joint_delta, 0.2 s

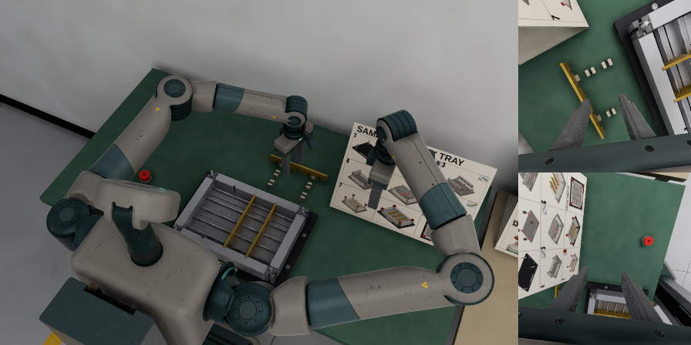R joints 118 63 -93 111 -70 105 -40, 505 -380 327, 0 0 -100, -100 0 0, 60. L joints 96 2 -104 73 -80 78 142, 648 -81 102, -1 0 -100, -95 30 1, 52. Torso joints 673. Base. Camera -267 -461 1455, 51 28 -81, 44 -90 -3

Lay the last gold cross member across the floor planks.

R500500500500501500500500 L489467496375511510559500 B500500500
